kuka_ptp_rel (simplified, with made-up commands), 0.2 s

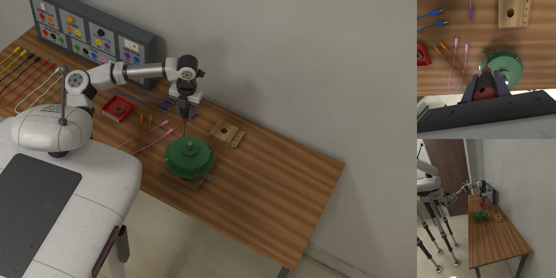R joints -33 107 72 102 69 103 107, 675 -167 217, 0 -1 -100, -2 -100 1, 33. Torso joints 552. Base. Camera -461 -525 1569, 61 14 -78, 32 -94 8

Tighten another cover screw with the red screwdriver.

PTP_REL {A1 -0.05, A2 0.24, A3 -0.45, A4 -0.08, A5 0.02, A6 0.23, A7 0.89}
GRIP(1.2)
